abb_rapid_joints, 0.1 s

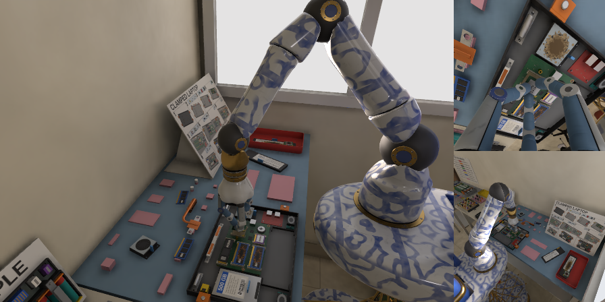R joints 22 37 40 121 -36 38 -138, 430 78 844, -5 1 -100, -100 -1 5, 13, tips 0 -6 145, 18 9 146, -16 8 146. Torso joints 528. Base. Camera 303 649 1401, 23 -84 -50, -97 -26 0
MoveAbsJ [22.1,37.0,39.7,120.8,-36.4,37.7,-137.9], vmax, fine, tool0;
g_MoveTo 13.3;
Set_thumb [0.0,-5.8,145.2];
Set_index [18.4,9.2,146.1];
Set_middle [-15.9,7.7,146.3];
Set_torso [527.8];
Set_base [0.0,0.0,0.0];

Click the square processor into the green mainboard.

MoveAbsJ [19.8,38.2,37.0,121.6,-39.2,34.8,-135.1], vmax, fine, tool0;
g_MoveTo 0.0;
Set_thumb [0.0,-2.3,143.5];
Set_index [10.5,6.0,142.9];
Set_middle [-8.2,4.5,143.0];
Set_base [0.0,-0.2,0.0];
